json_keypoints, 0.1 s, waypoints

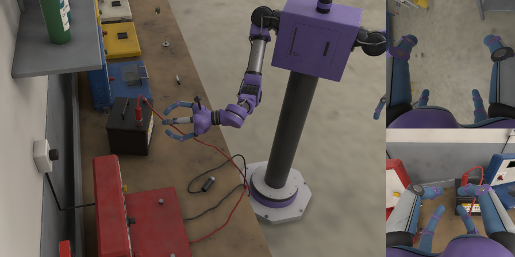R 736 -452 264, 27 -93 -24, -74 -4 -67, 55, tips 0 -37 179, 37 0 179, 0 37 179, -37 0 179. L 474 417 384, 55 20 -81, 10 -98 -18, 195, tips 0 110 179, 110 0 179, 0 -110 179, -110 0 179. Camera 1775 34 1355, -67 -24 -70, -37 93 3
{"right": {"points": [703.6, -339.7, 293.1, 763.4, -450.2, 289.3, 708.0, -453.4, 239.6], "thumb": [0.0, -37.0, 178.6], "index": [37.0, -0.1, 179.0], "middle": [0.0, 37.1, 178.7], "ring": [-36.8, 0.3, 178.8]}, "left": {"points": [408.2, 392.5, 481.5, 484.8, 311.1, 365.3, 463.8, 522.1, 403.2], "thumb": [0.0, 109.8, 178.8], "index": [109.9, 0.0, 178.8], "middle": [0.0, -109.9, 178.8], "ring": [-109.9, 0.0, 178.8]}}

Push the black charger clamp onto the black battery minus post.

{"right": {"points": [701.3, -320.7, 302.8, 772.5, -421.7, 279.5, 713.8, -424.4, 232.8], "thumb": [0.0, -37.2, 178.6], "index": [37.1, -0.1, 179.0], "middle": [0.2, 37.8, 178.7], "ring": [-36.9, 0.3, 178.7]}, "left": {"points": [408.2, 392.4, 481.6, 484.9, 310.9, 365.5, 463.9, 521.9, 403.3]}}
